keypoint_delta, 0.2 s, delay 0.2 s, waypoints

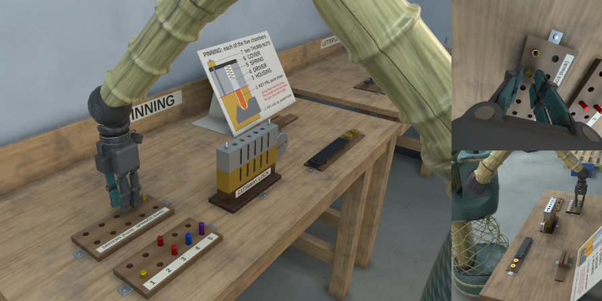R -235 517 752, 1 100 0, 77 -1 -64, 24. Camera 564, 0 46 89, 100 1 0

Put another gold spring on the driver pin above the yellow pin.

R501505500500501498500501498
